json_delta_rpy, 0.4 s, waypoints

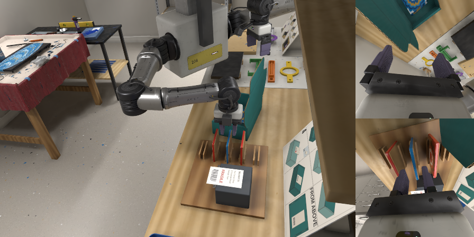R 519 -219 995, 0 0 -100, 74 67 0, 33. L 358 76 1170, 0 0 -100, -96 26 0, 94. Base. Camera 1140 -735 1688, -71 36 -61, 53 84 -12

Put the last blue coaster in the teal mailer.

{"right": {"position": {"x": 0.7, "y": 0.5, "z": -53.2}}, "left": {"position": {"x": -0.2, "y": -0.1, "z": 0.0}}}
